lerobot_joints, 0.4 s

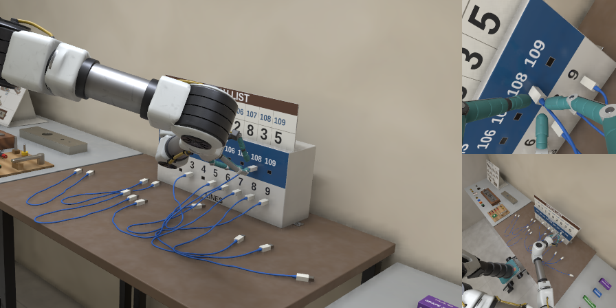R joints 72 60 -107 116 -4 -55 -80, 687 -237 166, 87 1 -50, -50 -1 -87, 18, tips 0 -18 199, 11 9 200, -11 11 200. Torso joints 453. Base. Camera -512 -1253 646, 72 64 -28, 68 -73 7
{"j1.pos": 72.5, "j2.pos": 59.6, "j3.pos": -107.2, "j4.pos": 115.8, "j5.pos": -3.7, "j6.pos": -55.0, "j7.pos": -79.9, "grip.pos": 10, "thumb_x.pos": 0.0, "thumb_y.pos": -17.6, "thumb_z.pos": 199.0, "index_x.pos": 10.5, "index_y.pos": 9.1, "index_z.pos": 200.3, "middle_x.pos": -10.7, "middle_y.pos": 10.5, "middle_z.pos": 200.4, "t1.pos": 453.1, "forward.pos": 0.0, "left.pos": 0.0, "turn_left.pos": 0.0}

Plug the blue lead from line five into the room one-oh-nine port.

{"j1.pos": 73.2, "j2.pos": 53.3, "j3.pos": -108.3, "j4.pos": 125.9, "j5.pos": 1.5, "j6.pos": -71.4, "j7.pos": -79.5, "grip.pos": 18, "thumb_x.pos": 0.0, "thumb_y.pos": -21.8, "thumb_z.pos": 200.0, "index_x.pos": 19.1, "index_y.pos": 12.0, "index_z.pos": 199.3, "middle_x.pos": -18.7, "middle_y.pos": 12.5, "middle_z.pos": 199.4, "t1.pos": 453.1, "forward.pos": 0.1, "left.pos": 0.0, "turn_left.pos": 0.0}
